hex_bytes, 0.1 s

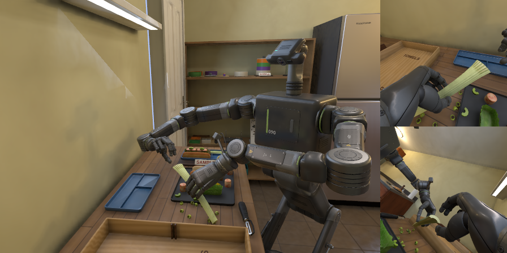R -87 376 923, 48 50 -72, 30 -87 -40, 32, tips 14 23 124, 24 70 125, 6 70 125, -10 41 63, -22 39 57. L 10 444 788, -30 84 45, 84 1 54, 21, tips 16 -29 124, 21 -65 125, 4 -65 125, -13 -63 122, -27 -62 109. Base. Camera 1404, 0 26 97, 100 2 0

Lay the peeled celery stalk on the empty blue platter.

7F68037F4800800800ABB8008008008008008008008008008008008008008008007EB7A36EB80E7AF7E6EF08008008008008008008008008008098167FE800800800800800800
